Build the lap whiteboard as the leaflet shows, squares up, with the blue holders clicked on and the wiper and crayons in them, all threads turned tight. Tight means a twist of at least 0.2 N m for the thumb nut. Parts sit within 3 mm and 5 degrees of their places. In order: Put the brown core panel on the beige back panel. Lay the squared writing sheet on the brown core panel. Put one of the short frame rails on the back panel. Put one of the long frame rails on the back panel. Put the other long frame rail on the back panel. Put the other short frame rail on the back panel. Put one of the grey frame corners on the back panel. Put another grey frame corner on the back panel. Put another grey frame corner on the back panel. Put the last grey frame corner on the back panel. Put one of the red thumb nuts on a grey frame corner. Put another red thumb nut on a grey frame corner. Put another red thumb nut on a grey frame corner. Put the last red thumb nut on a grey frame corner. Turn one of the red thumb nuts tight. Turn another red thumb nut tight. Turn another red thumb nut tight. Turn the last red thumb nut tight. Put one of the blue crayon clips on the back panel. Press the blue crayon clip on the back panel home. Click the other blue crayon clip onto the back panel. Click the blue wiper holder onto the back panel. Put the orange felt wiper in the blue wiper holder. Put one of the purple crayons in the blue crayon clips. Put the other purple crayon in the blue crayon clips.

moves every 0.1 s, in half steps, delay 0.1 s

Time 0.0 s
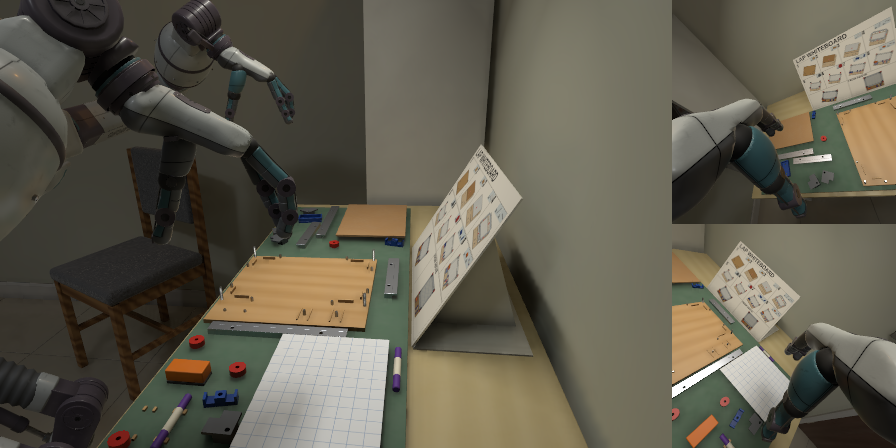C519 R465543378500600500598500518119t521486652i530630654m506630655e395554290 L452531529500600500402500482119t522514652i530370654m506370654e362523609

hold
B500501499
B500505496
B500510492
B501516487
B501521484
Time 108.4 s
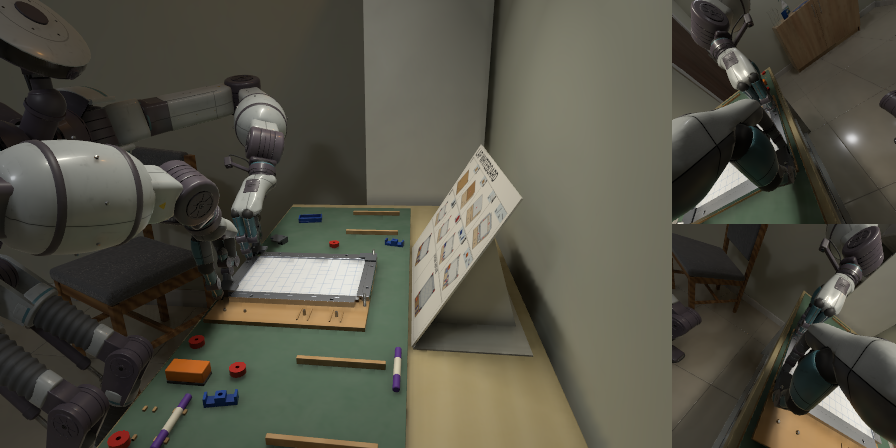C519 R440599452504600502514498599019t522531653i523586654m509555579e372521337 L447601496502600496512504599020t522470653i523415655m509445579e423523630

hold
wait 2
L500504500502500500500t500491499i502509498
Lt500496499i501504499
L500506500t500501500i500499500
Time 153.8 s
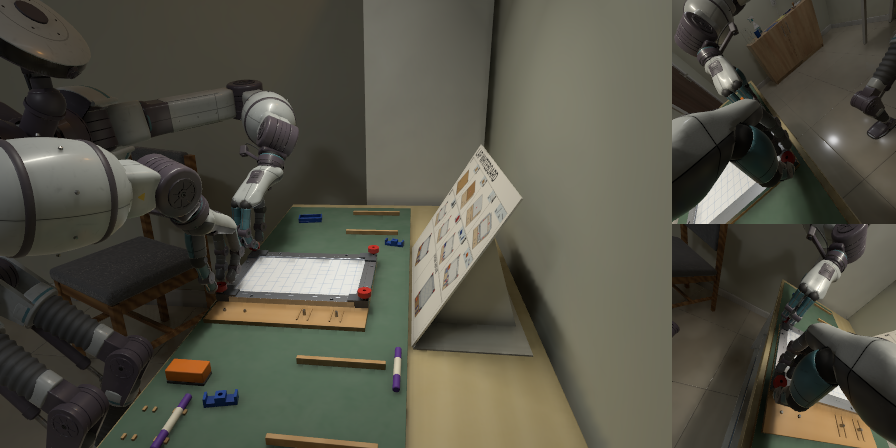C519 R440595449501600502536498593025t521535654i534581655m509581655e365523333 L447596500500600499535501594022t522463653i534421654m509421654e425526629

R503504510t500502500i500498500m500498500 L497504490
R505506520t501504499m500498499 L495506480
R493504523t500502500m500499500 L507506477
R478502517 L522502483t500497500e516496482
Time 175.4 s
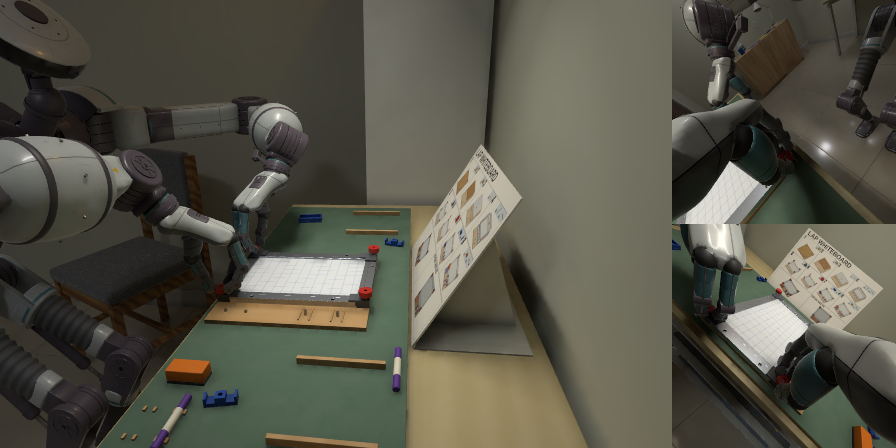C519 R439598449503600501599497512015t520541652i535574654m509578655e373522337 L447599500498600497551504586016t521460653i535424655m509423655e427538627

Rt501500500i500501500m500500499 Lt500500499
Rt501497500i500504500m500503500 Lt500503500i500497500m500497500
Rt502495500i499506500m500505500 Lt500505500i499495500m500495500
Rt502494500i499507500 Lt500505501i499495500m500494500
Rt501497501i499503501m500501500 Li499498500m500497500
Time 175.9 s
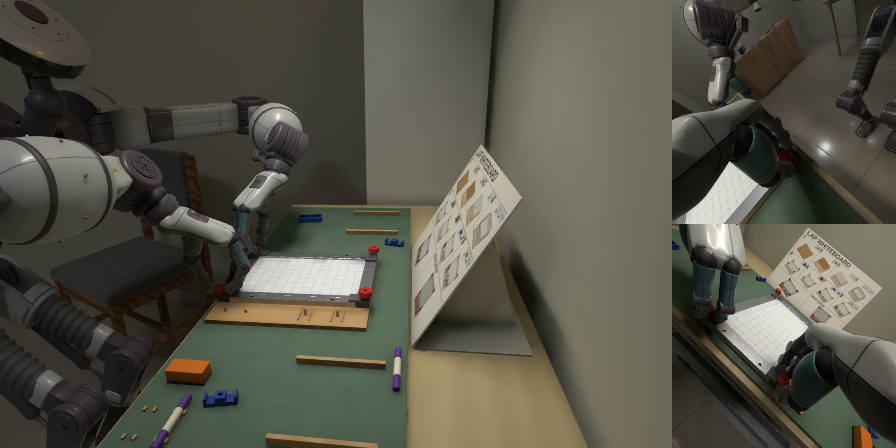C519 R439598449503600501599497512023t521537652i535579654m509582655e373522337 L448599500498600497551504586023t521463653i535420655m509419655e427538627

R500498500500494498500m500498500 L500498500500492500500t500501501i499500500m500501500
R500490498500474498500i499499500 L498488500500472500500
R499486496500452498500 L496482501500450500500
R499488496502436500500e440496474 L496486501500436498500e460474542
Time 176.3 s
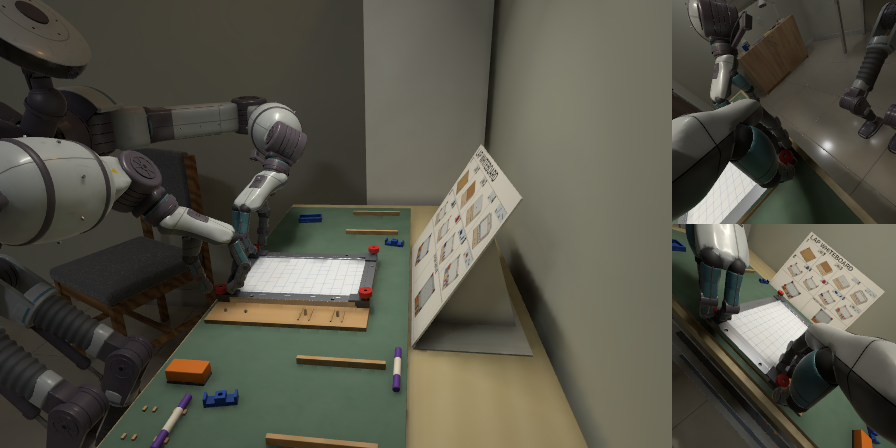C519 R439597449504600501597496523026t522534653i534581655m509581655e368522335 L448598500498600497539504592026t521465654i534419655m509419655e424537630

R500494498502428500500e451490481 L498496498500430498500e461472540
R504498497502430500500e466476491 L498500498498432498500
R506500497502434500500 L498500500498436500500
R504500497502440502500 L498500500498440500500
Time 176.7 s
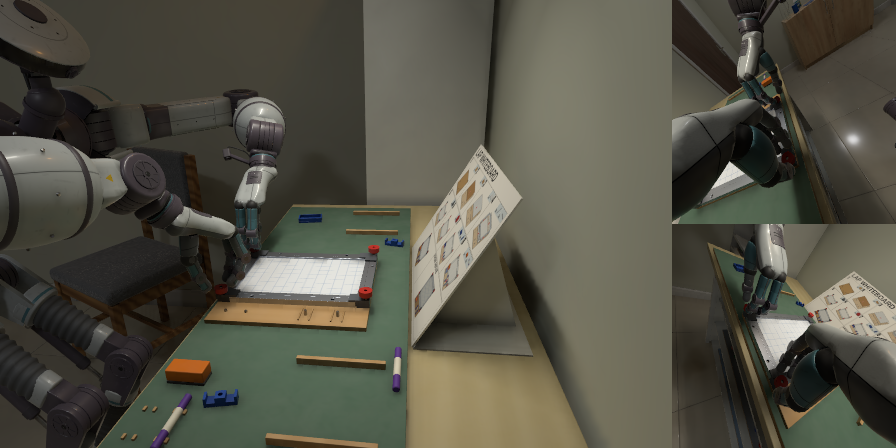C519 R439596448504600502575496566026t522534653i533581654m509581655e361519333 L447597500500600497493503600026t521465654i534419655m509419654e417532637

R502498500502442502500 L498498498498442498500e487510510
R502498500502440502500e516528502 L498500498500440498500e495538505
R504498499502436500500 L498500500500436498500e502562498
R504502499502434502500 L500502500500434498500e512560486
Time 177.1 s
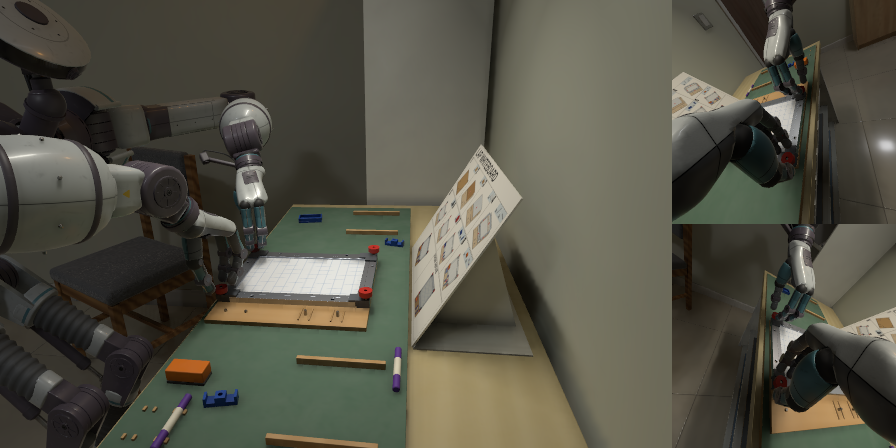C519 R439595448503600504542496591026t522535653i533581654m509581655e363523333 L447596500501600497452503588026t521465654i534419655m509419654e416539638

R504504499500442502500e538524513 L500502500500428498500
R502508502500456502500 L500500498500420498500
R500512500500470502500 L497502496502420498500
R500508498500484500500 L497508496502438498500
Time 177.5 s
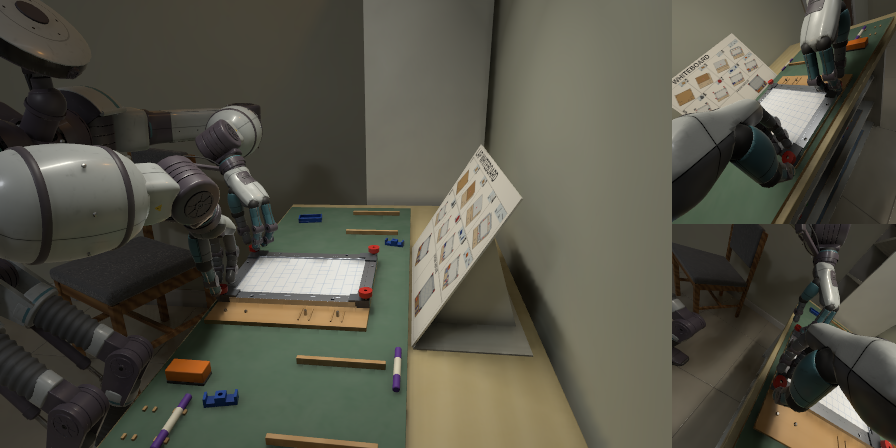C519 R440596448501600504506495600026t522535653i533581654m509581655e370527335 L446597500502600497415504552026t521465654i534419655m509419654e424545630

R500506500500492500500 L500512498502460498500
L500510500502480498500
L498504500504492499500e514498486
L498502500
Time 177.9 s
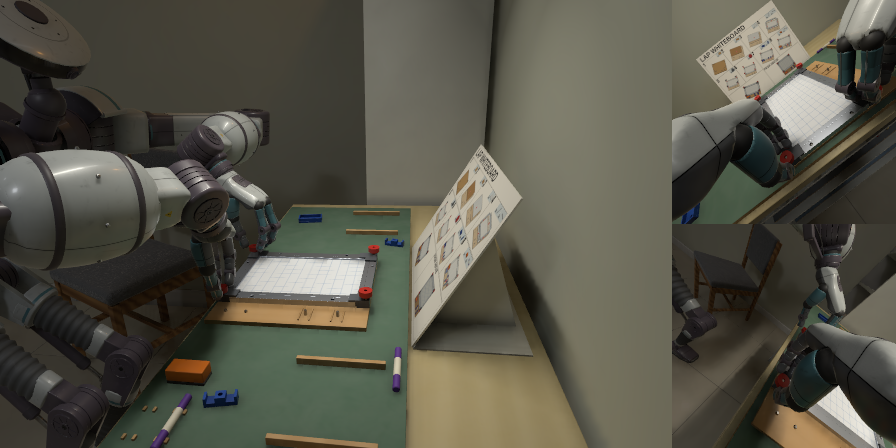C519 R440597448501600505500495600026t522535653i533581654m509581655e371527336 L446598500504600498404505529026t521465654i534419655m509419654e428548624

hold
L500502500500500500500
hold
hold
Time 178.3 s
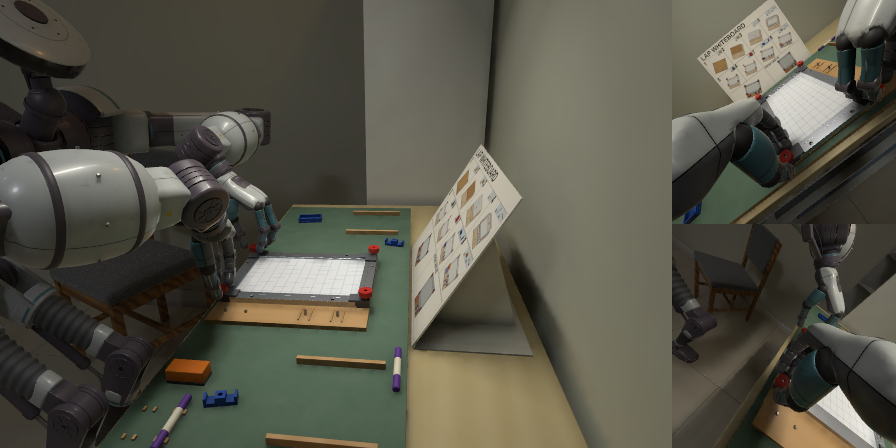C519 R440597448501600504501496600026t522535653i533581654m509581655e371527336 L446599499504600499404504529026t521465654i534419655m509419654e429547624

R500500500500516500500t500503500i500498500m500497500 L502500500500514500500t500496500i500503500m500502500
R500500498500532500500t500505500i500495500m500495500 L502500500500530500500t500493500i500506500m500505500
R498500498500540500500t500505500m500495500e470486488 L500500500500538500500i500506500e467490541
R496500501500540500500t500505500i501500500m500495500 L500498502500540500500t500499500i500506500m500505500
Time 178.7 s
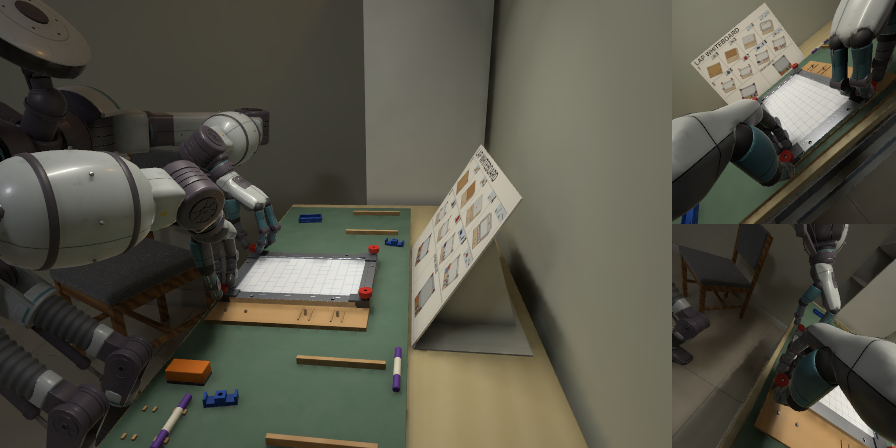C519 R440598448501600504515496599020t522538653i534579655m509578655e367526334 L447599499504600499409504541019t521462654i534422655m509422655e425546629

R498500500500538500500t500501499i500499499m500498499 L500500502498540500500t500500499i500501499m500505500
R498502500500538500500t502514496i499493498m500492497 L502500502498540500500t501485495i499508497m500506497
R498502500500540500500t504528490i498486496m499485493 L500500500498540500500t503470489i497515494m500511494e472488528
R496500501500540498500t505537485i497482494m499481491 L500500500500540500500t504460483i496520493m499515492
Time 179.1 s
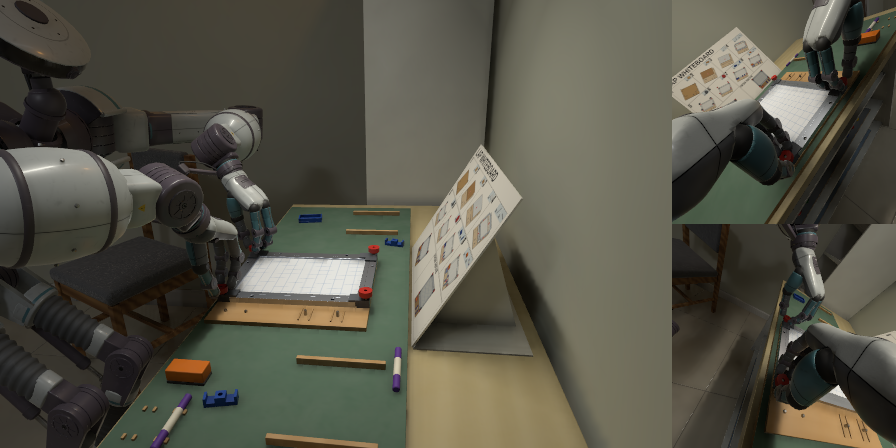C519 R440598448502600504541496591016t521540653i534576654m509577655e363524333 L447599500503600498424504564015t522460653i534424655m509426654e419544635

R496498501500538498500e485490496 L500498500498540500500
R498498500500538500500t507536485i497483494m499481491 L500498500498540500500i497519493
R500500500500540500500 L502500502498540500500t505463484
R498500500500540498500t510535485 L502500502500540502500i497520492
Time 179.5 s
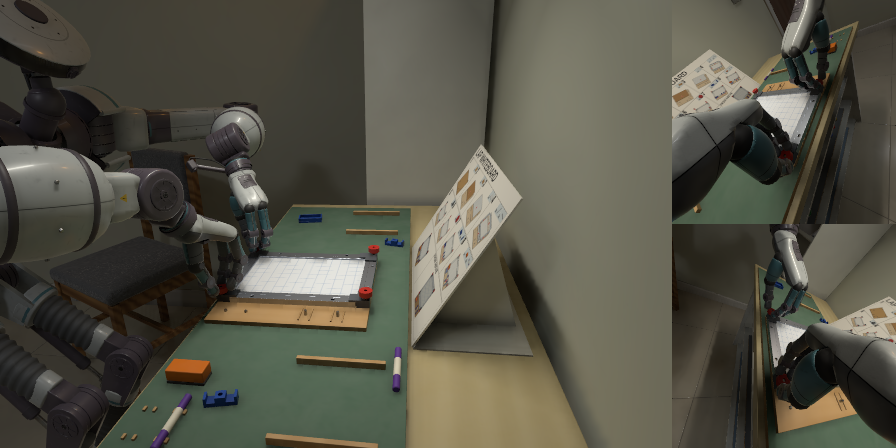C519 R439598448502600504564496576012t517542652i534573654m509576655e361523332 L446599500503600497445504583012t521458653i534424655m508426654e416543638

R498498500500540498500t512535485e502502502 L502498500500538502500
R500500500500540500500 L502500500500538500500
R500498500500540500500 L502500500498538500500
R500498500500538500500t516535485i496487495m499479490 L502500500500538500500e507492495
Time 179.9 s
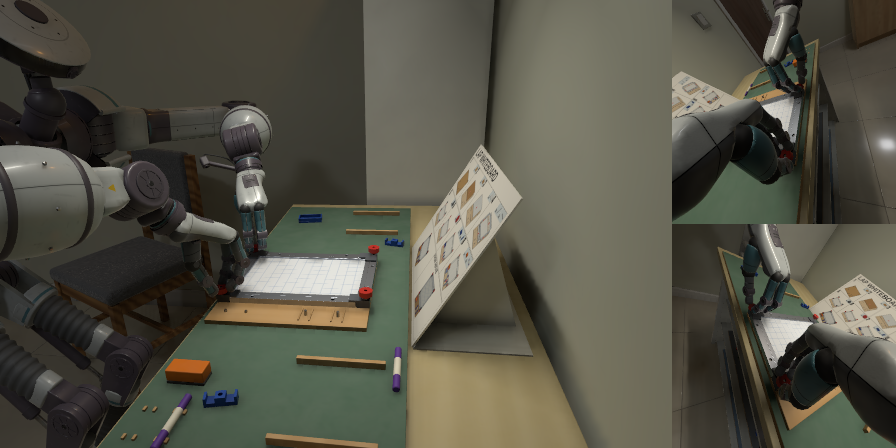C519 R439598449503600503583495556011t514543652i535571653m509577655e362524332 L447599500502600496470504595012t521457653i535424655m508425654e415542639

R500500500498530498500e519498507 L502500500500530502500
R500500500498520498500t518535485m498478489 L502498500500520502500
R500500500500516500500 L502498500500514500500
R500500498500516500500t520535485 L500500500500512500500
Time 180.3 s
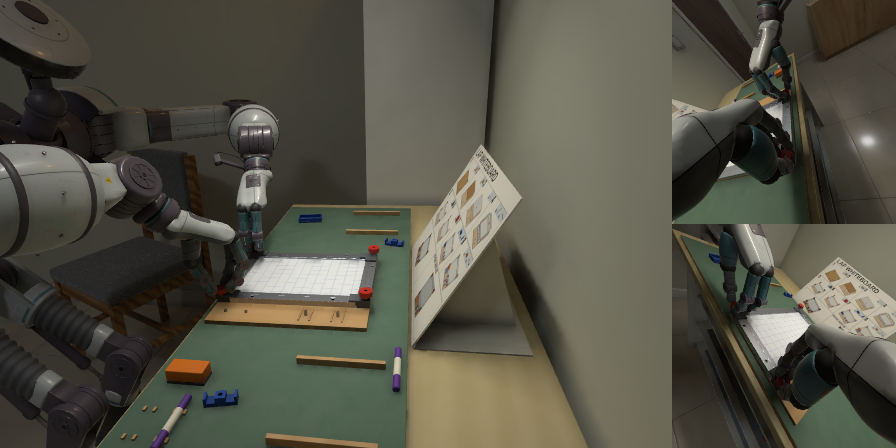C519 R439598449505600502591495540011t513543652i534572653m509577655e365524333 L447599500500600496488504599012t521457653i535424655m508425654e417541637

R500500500500496500500 L500500500500496500500
R500500500
R500500500500494500500t521535484i497486494 L500498500500494500500
R500500500 L500500500
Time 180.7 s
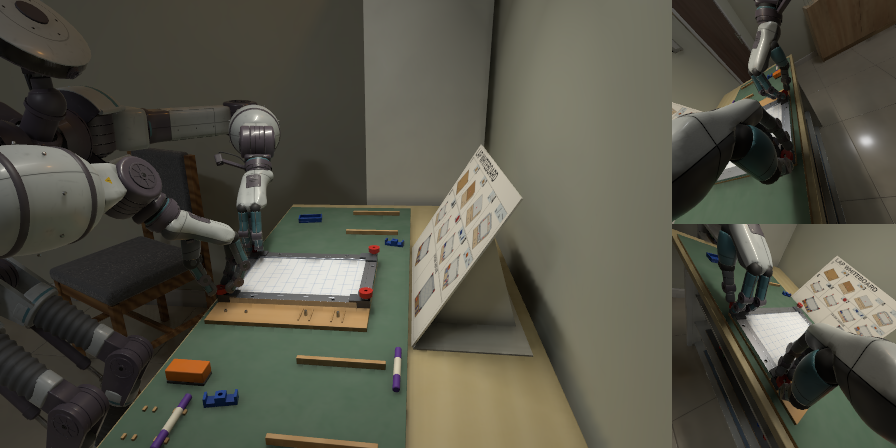C519 R439598449505600502591495542011t515543652i534572654m508577655e364525333 L447599500501600496488504599012t521457653i535425655m508425654e416541638

hold
L500498500500508500500t504471489i496517494m500513494
L500498500500522500500t503475491i497515495m500511495
Rt521535484i496484493 L500498500500532500500
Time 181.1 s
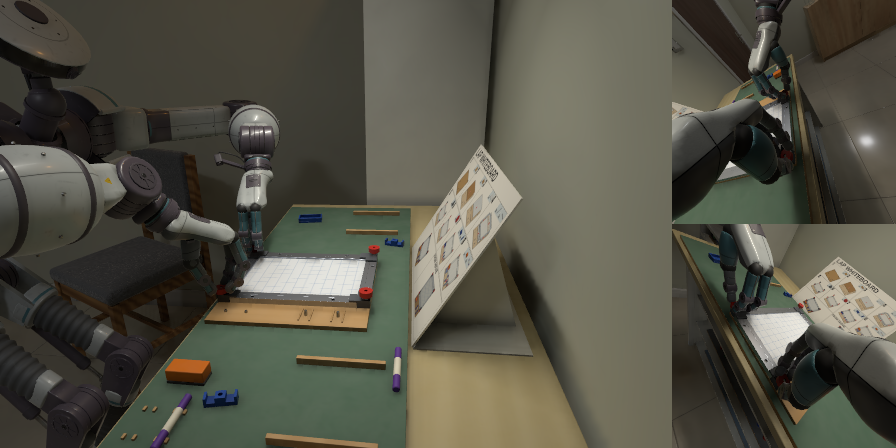C519 R439598449504600502591495542011t516543652i534572654m508577655e364525333 L447599500501600496491504600012t521457653i534424655m508425654e417542637

L500498500500536502500
L500500500500538502500e521502479
L500498500500538500500
L500498500500538500500
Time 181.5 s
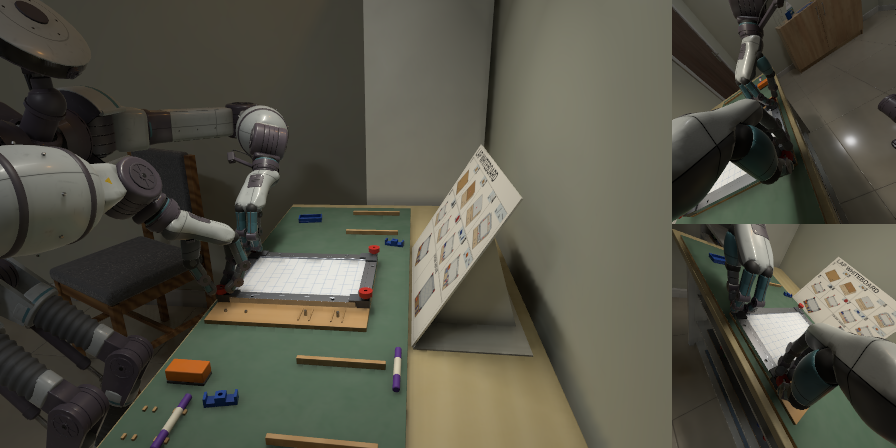C519 R439598449504600502590495542011t517543652i534573654m508577655e364525333 L447599500499600496517504598013t521458653i534424655m508425654e421543634

Rt521536484 L500498498502538500500
L500498500502538500500t503471488i497517493m500512494
L500500500502538502500t503467486i496519492m500514493
L500500500500538502500t503464484i496520492m500515492e528502468
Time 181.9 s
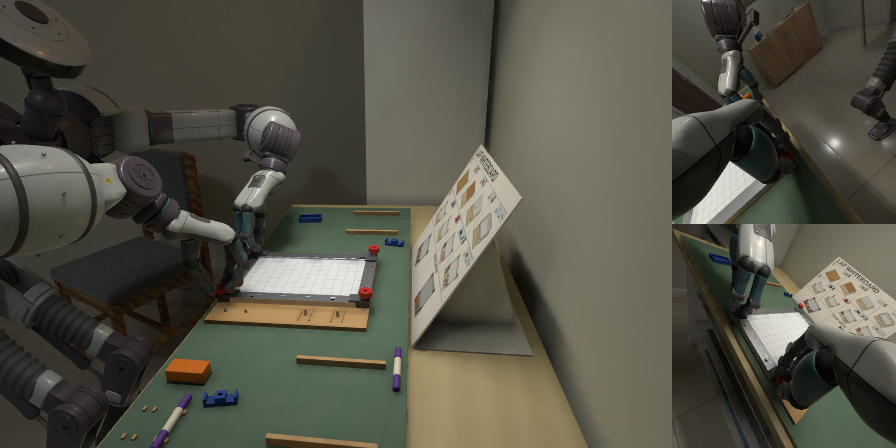C519 R439598449504600502590495542012t518543652i534573654m508576655e364525333 L448599500499600496542504590012t522458653i535425655m508426654e425545628

L500498500500538500500
L500498500502538500500
Rt520536483 L500498498502538500500
L498498498502530502500
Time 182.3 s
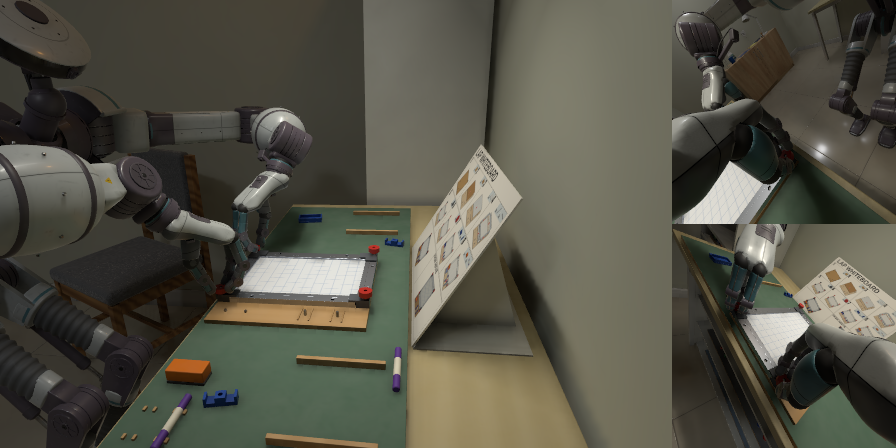C519 R439598449504600502590495542012t520542652i534573654m508576655e364525333 L448599500497600497565504576012t523458653i535424655m509426654e431546622

hold
hold
L498498500500502500500
hold
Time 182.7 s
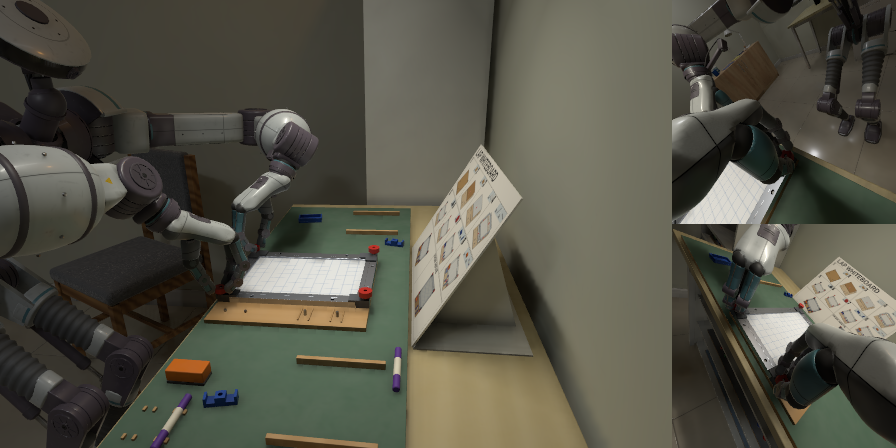C519 R439598449504600502590495542012t523542653i534574654m508575654e364525333 L448599499497600497572504570012t524458653i535424655m509426654e432547620

L498498500
Rt508519494i498491497m500490496 Lt499481494i498511497m499507497
Rt499500500i500499500m500499500 Lt499500500i500501500m500501500
Rt500499500i500501500m500501500 Lt500501500i500499500m500499500
L498500500
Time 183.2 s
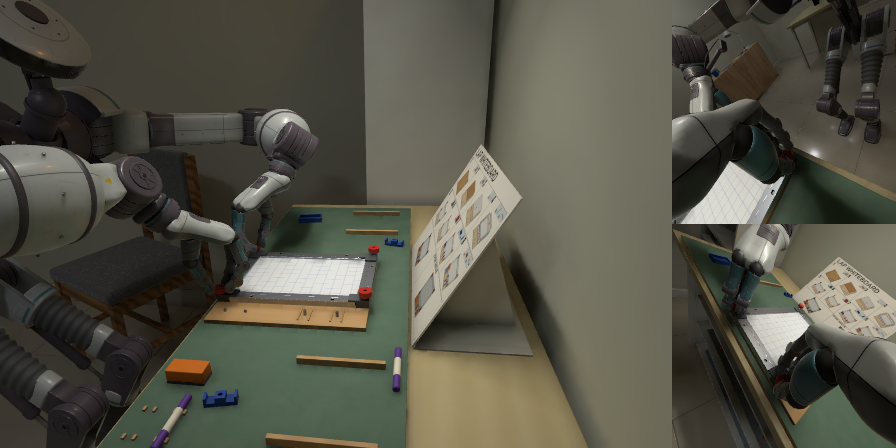C519 R439598449504600502591495542015t522540653i535574654m508576655e364525333 L448599500497600497572505569015t524460654i535423655m508426654e432547620

Rt502500499i500501499m500500499 Lt500500499i500499499m500499499
Rt502500500i500501500m500500499 Li500499500m500498500
Rt502496500i500505500m500504500 Lt500504499i500495500m500494500
Rm500504500 Lt499504500i499496500m501493501
R500490500i499505500 L500492500t498504500i499498500m501493501
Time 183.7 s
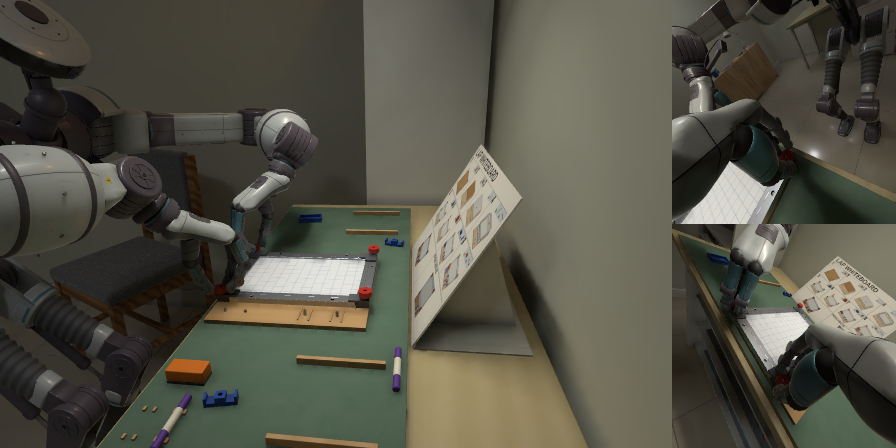C519 R439598449504600502591495541021t523537653i535578654m508579655e364525333 L448599500497600497572505569021t524463653i535420655m509422654e432547620

R500474500t499498500i499501500m500500499 L500476500t498501501m500498501
R508458499500498500500t498500500m500499500 L510458499500498500500m500501500e504476497
R522446497500494500500i500499501 L524444497500494500500e507470493
R551450491500484500500m501500500e507466507 L553450492500490500500e514474484
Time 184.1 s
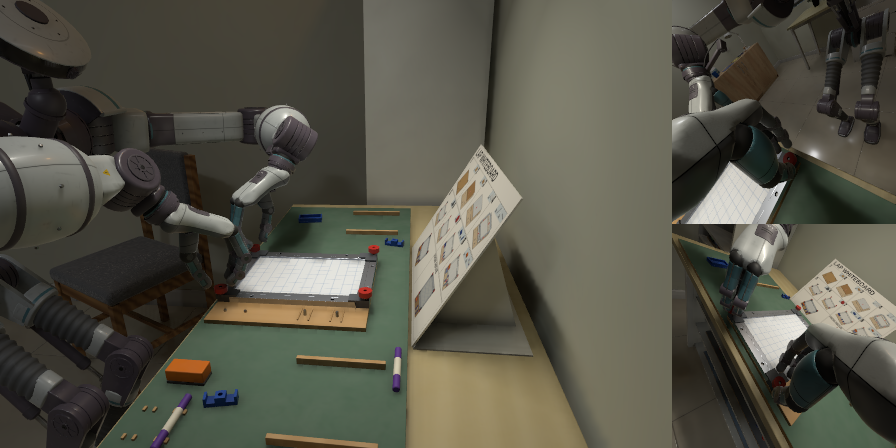C519 R440592448505600502591495542025t523535653i534580654m508581654e363521333 L449593499497600497572504570026t522465654i534419655m509418655e433543619

R585468486498472502500 L585470488502484500500e519486475
R613488482498466502500 L611490484502480500500e524492466
R622498481500464502500 L619498483502478498500e527494460
R621500481500464500500 L619502483500478498500e528496456
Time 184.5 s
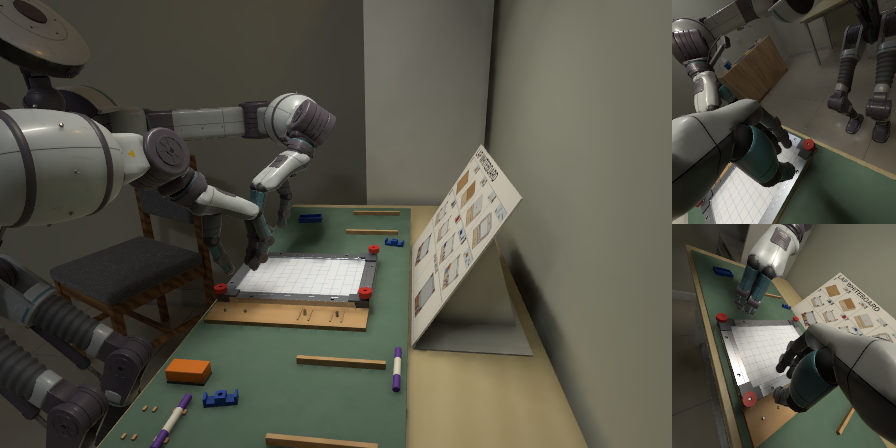C519 R458586446503600502581496559025t522535653i534580655m509581654e371516337 L467587497497600498563504578025t522465654i534419655m509419654e437541612

R618498479500462500500 L617500483500478498500e528498454
R618498479500462500500 L617500483501478496500e527496452
R619502481500464500500 L617502483501478496500e529494447
R619502481500464498500 L619502483501478496500e530490441
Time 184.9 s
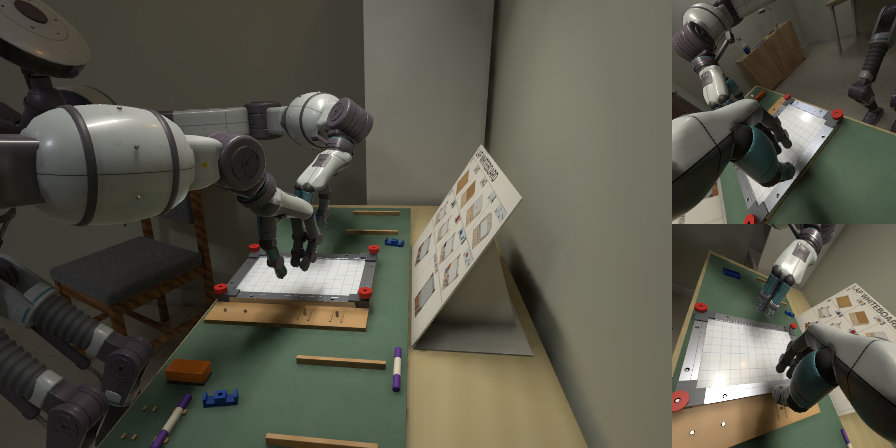C519 R483585441502600502562497578024t522535653i534580655m509581654e386519345 L491587493497600498550503586025t522465654i534419655m509419654e443540602

R619502481500462498500 L619504483502478498500e529492435
R605512483500466498500 L605514485501480496500
R581534488500474500500 L579536489501484496500
R551546491498484498500 L550546493501490496500
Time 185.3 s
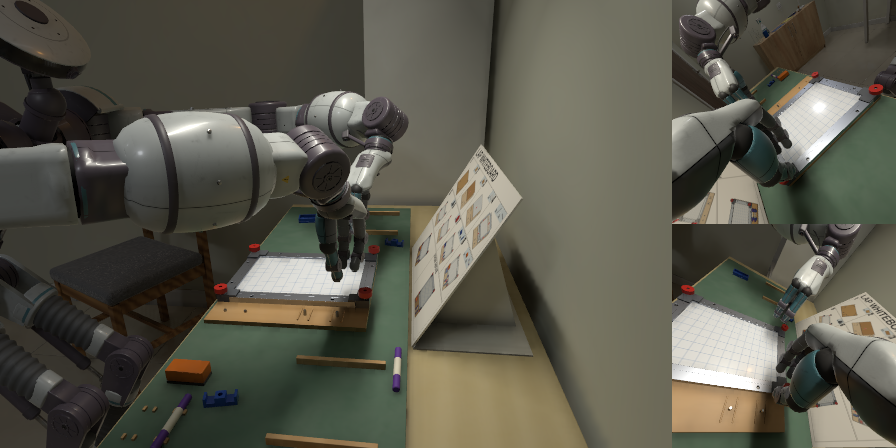C519 R505587437501600503541497591024t522535653i534580655m509581654e402527356 L513589490498600498538502593025t522465654i534419655m509419654e449541589

R524538497498494498500 L524538497
R506522497 L506522499
R498508500 L498508500
L498504500
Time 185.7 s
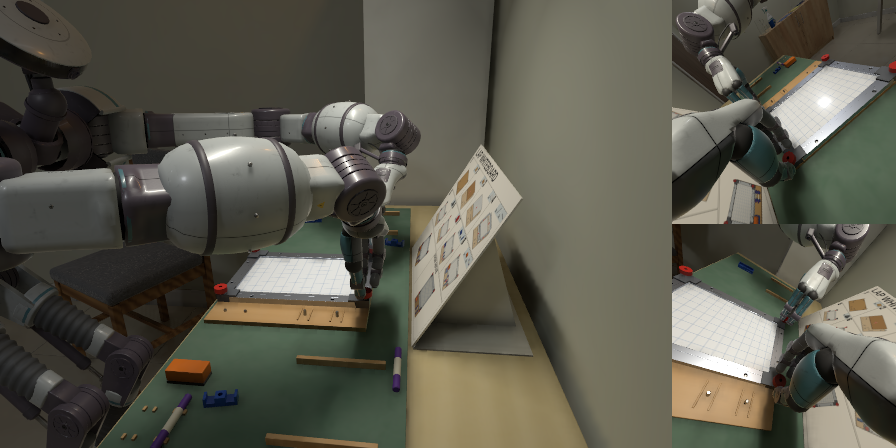C519 R510594437501600502537498593024t522535653i534580655m509581654e404531359 L518596489499600499535501594025t522465654i534419655m509419654e449543587

R500502500
hold
hold
hold
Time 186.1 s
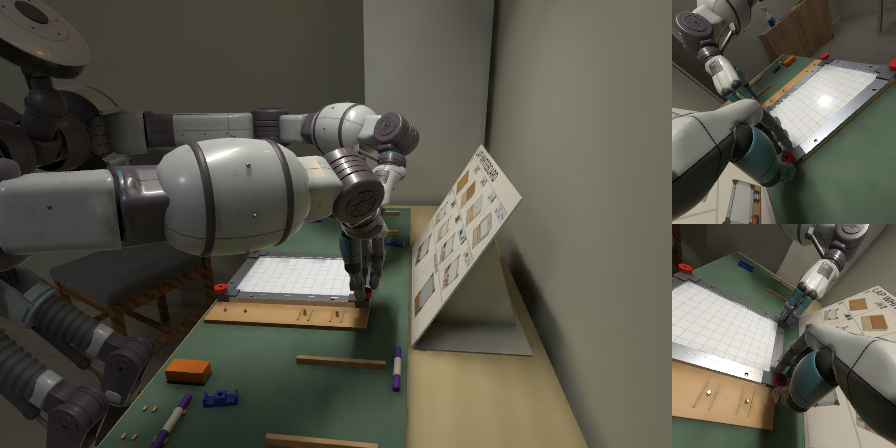C519 R510594437501600502537498593024t522535653i534580655m509581654e404531358 L518596489500600499535501594025t522465654i534419655m509419654e449544588

R504502512i499499500 L497502490t500498499i500502499
R507506521t500505499i499496499m500498499 L495506480500498502500m500502500e505494489
R495508525t499500500i500499499m500499500 L507508477i500502500
R480504515t500503500i500498500e493492493 L524504482
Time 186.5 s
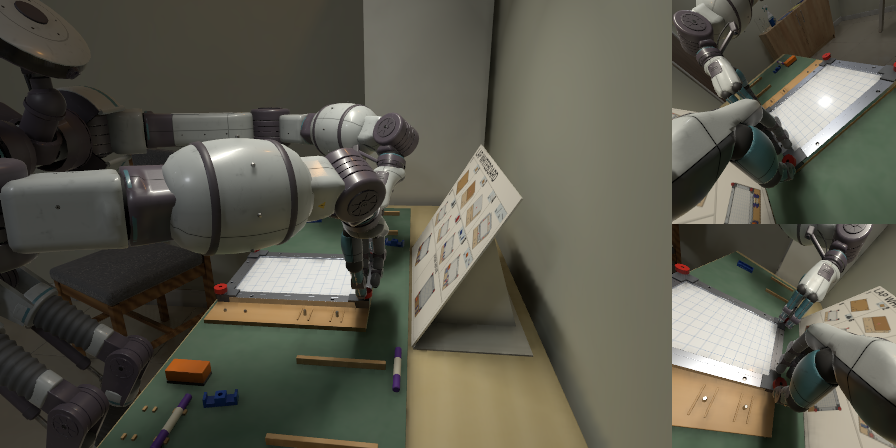C519 R510595440501600502537498593023t521535653i533577654m509580654e406531360 L518597487499600499534501594025t523466653i534421654m509420654e450543586

R469504498t501506499i500498500m500499500e479490481 L530504498
R473504480 L527506516t498496500
R488502473t500499500i500502500m500499500 L512504525
R507500479 L493502523t499500500
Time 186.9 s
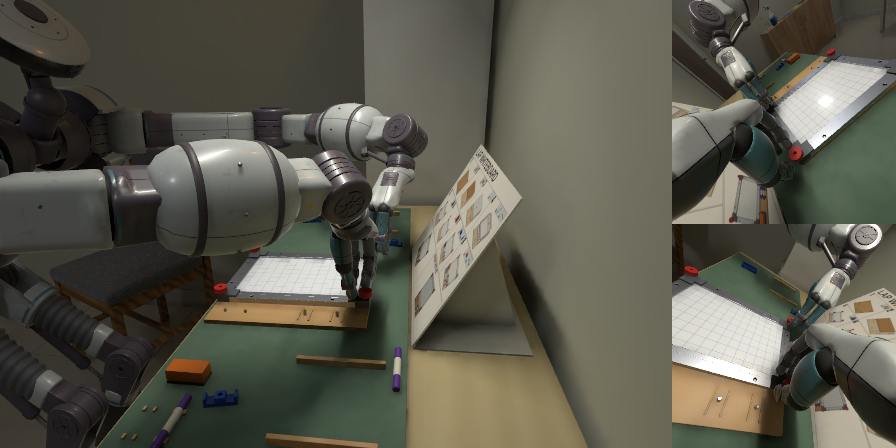C519 R506595438502600502537497593020t522540652i533576654m510584655e402530356 L522597489498600499534502594022t521462653i534419655m509421654e451543583

R519502479t500497501 L481500521
R525504478i500501500m499492498 L477502519t500501500i499505499
R528504482m498490498 L474504516i499507498
R530506486m498489497 L471504510i499507498
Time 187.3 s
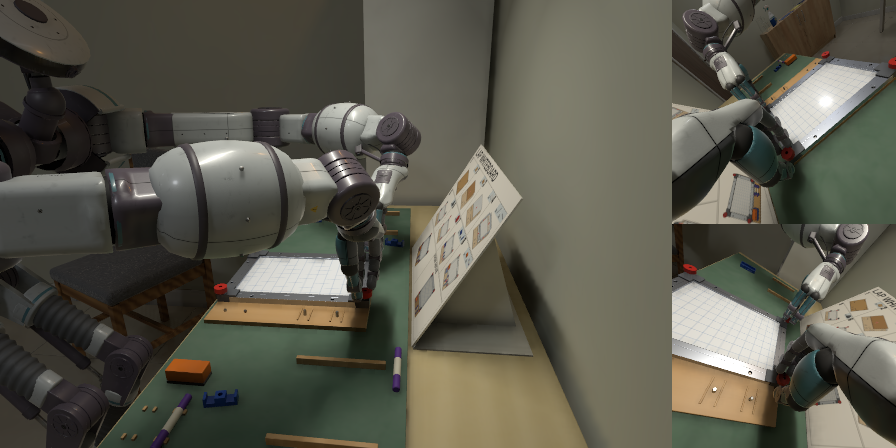C519 R510594435502600503537497593025t521537653i534581655m509583656e404532358 L518597491499600498534502594024t521463653i534420655m509418655e449543589

R530506486498500500500m499490498 L469506512i499505498
R529508490i499496500m500499500 L473506510i500500501m500505499
R520510513i499495499m501503501e514494516 L486508488i500498501m500505499
R509510533i499495499e514490516 L499508464e511496476
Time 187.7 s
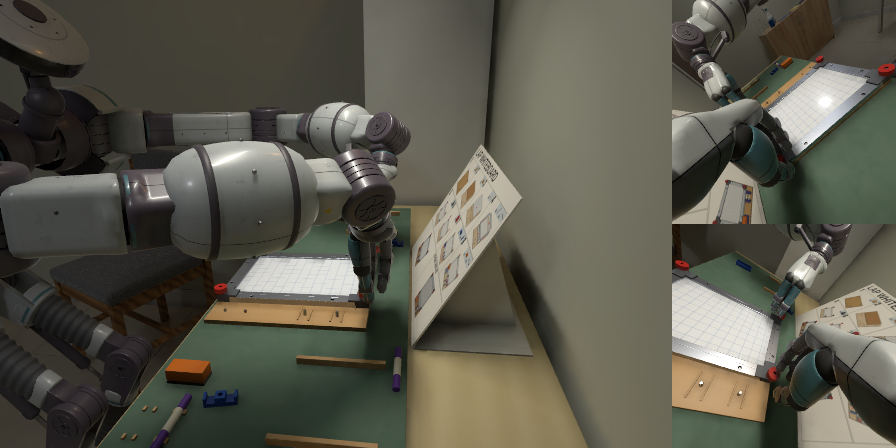C519 R515594435502600503537497593020t521536653i534578654m508576654e407533361 L513597492499600498534502594021t521463653i533422655m509421654e447544593

R489508534i499499500e500490502 L517506463
R475502520i500501500m500501500e486492488 L529500480m500499500
R465496513t501501500i500501501m500501500e486492484 L532498485
R464500515i500502500e486496484 L534500483t494496499m500498501
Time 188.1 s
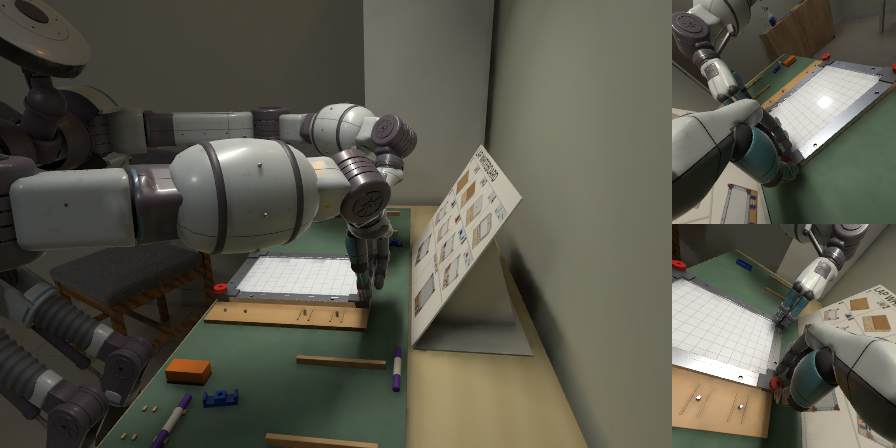C519 R511595440502600501537498593023t519534654i533578654m509579654e406531360 L517597487498600499534501594026t525468654i533421655m509422654e450543586

R468504501t504503499i500501500e479498479 L534502497t494494499
R473504482t504504500e474500475 L529502516t496493499
R490500473t501502500e484502484 L510502525
R507498477t499500500 L491498521t501500500
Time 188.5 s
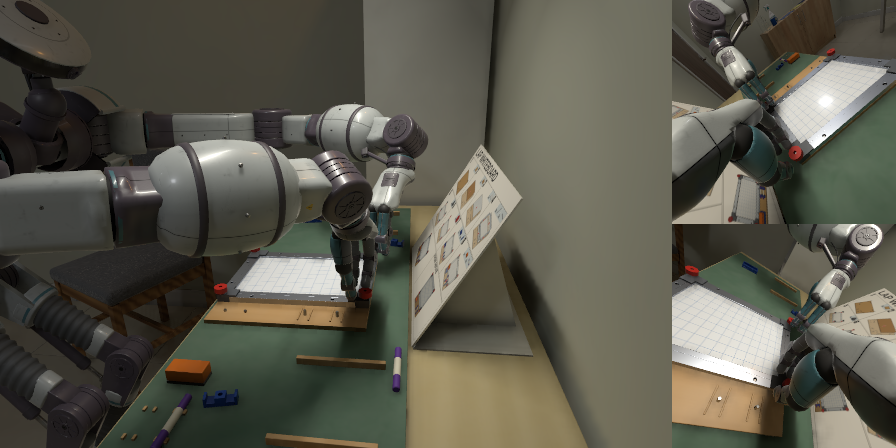C519 R506595438502600502537498593023t522538653i533578654m509585656e402530356 L523598489498600499534502594021t520461653i533419655m509421655e451543583

R519502479m500493498 L480500519t502501500
R525504478m499490497 L477502519t502502500
R530506482m499488496 L474504516t501501500i500506499
R530506486m499487496 L471504512i500507498
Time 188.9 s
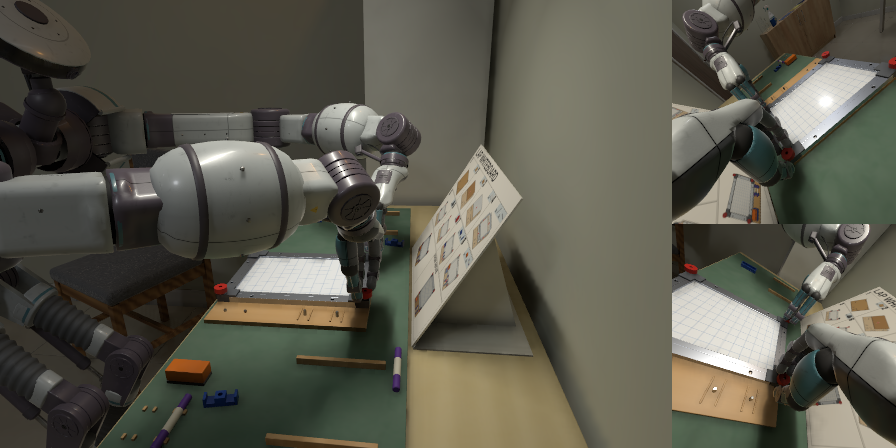C519 R510594435502600502536497593024t521537653i534581655m509583655e404532358 L518597492499600498534502594024t521463653i534420655m509418656e449544589

R530506486m499490497 L469506512m501503499
R529508490m500498500 L473506510i500500499m501505498
R520510511i499495499m500504501e517494518 L486508488i500498501m500505499e498498502
R509508533e514490516 L501508464m500505499e510494474
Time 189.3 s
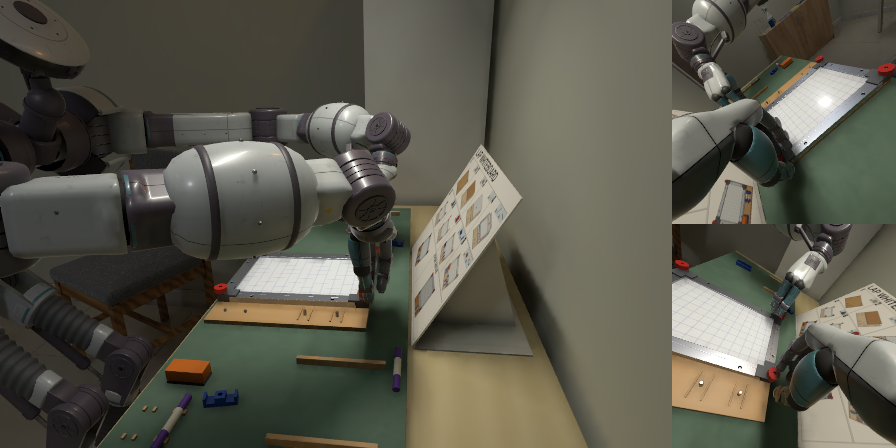C519 R514594435501600503537497593019t521537653i534578654m509575653e407533361 L513597492499600498534502594021t521463653i534422654m509421654e447544593

R489506534i500498500m500504501e500490502 L517504461
R475504522i500500501e488492490 L527502478m500499500
R465498513i500501501 L532498485
R466502515t503501500 L534502485t494497499
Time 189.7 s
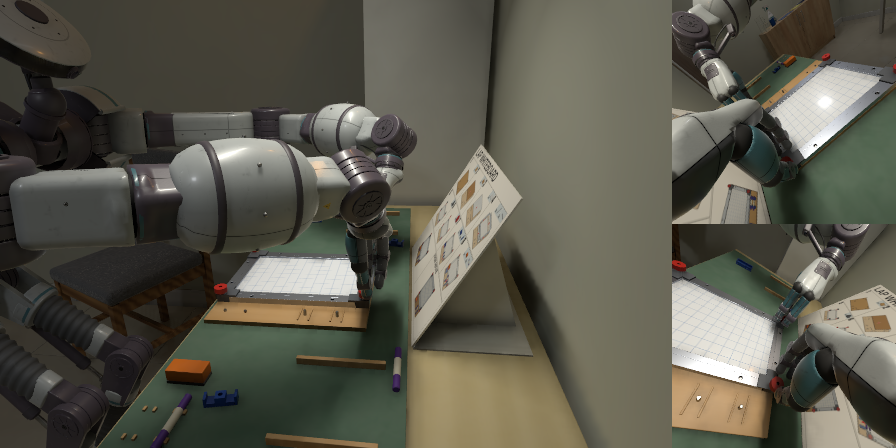C519 R511595440502600501537498593023t518535653i533578655m509579654e406531360 L517597487498600499534501594025t526467654i534421655m509422654e450543586

R467504499t504502500i500501500 L534504497t493495499
R475506479t504502500 L529506516
R490500473t501501500 L512502525
R505500479 L491498523t501500500
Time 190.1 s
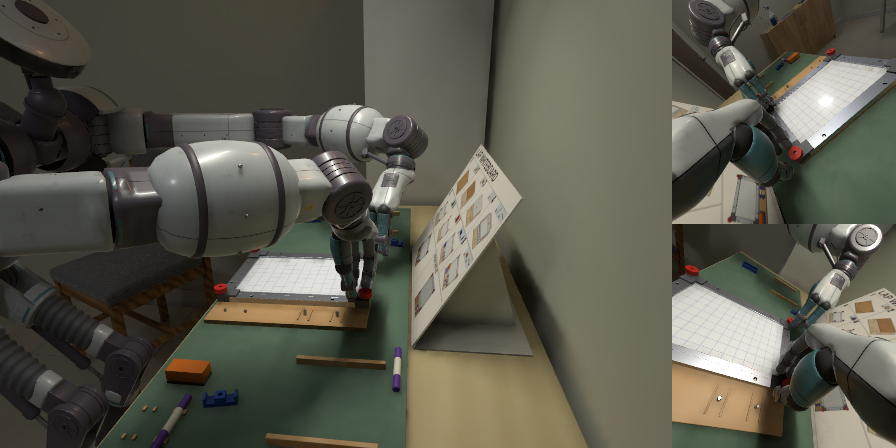C519 R506595438502600502537498593024t522537653i533578655m509584656e402531356 L523598489498600499534502594021t519462653i534419655m509421654e451544583

R519502479t499500500m500494499 L479500521t502501500i500502499
R527504478m499491498e512500510 L477502519i500505498
R530506482m499489497 L476504516i500507498
R530508486m499488497 L473504510i499507498e490494530
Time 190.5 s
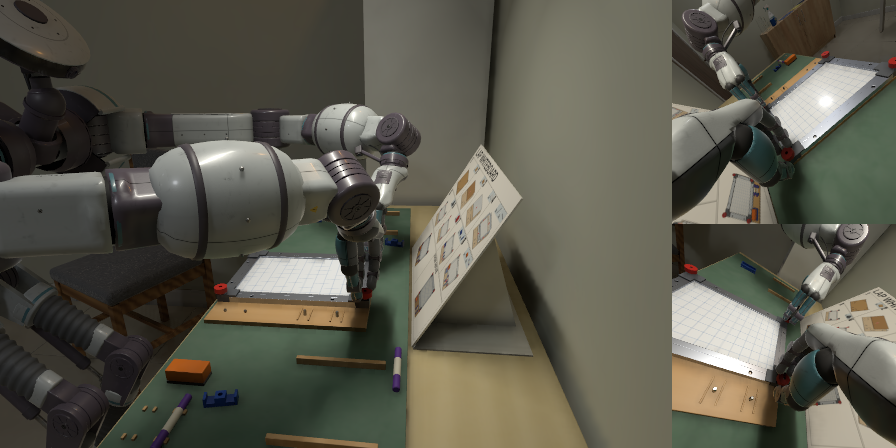C519 R510595435502600503536497593025t522537653i534580655m509584656e404531358 L518597491499600498534502594024t521463653i534420654m509418655e449544589

R530506486m499489496 L469504512i499505499
R529510490i499497499m500498499 L471506510i500500501m500505499
R522510511m500503501 L484508488i500498501m500505499
R511510533i499495499m500505502 L499508464
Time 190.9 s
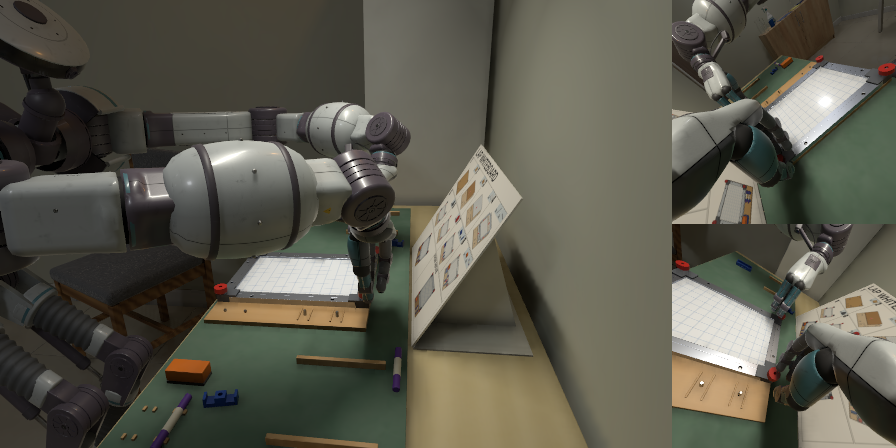C519 R514594435501600503537497593020t522537653i534579654m509575653e407533361 L513597492499600498534502594021t521463653i534422655m509421654e447544593

R491506534i499498499e503490504 L517506463
R474502518i500499500e486486488 L528500482m500499500
R473496498i500501500 L523498503m500498501
R484500486 L516502514t495497500
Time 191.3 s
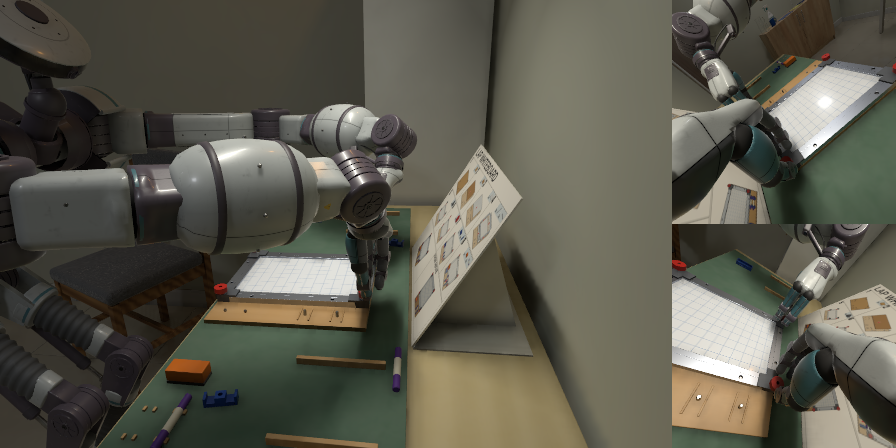C519 R511595439502600501537498593022t520536653i533578654m509579655e406531360 L517597488498600499534501594023t524465653i533421655m509422654e449544587

R494504485t502501500 Lt496497500
Lt497498500
Lt500500499
Rm501500500 Lt501501500
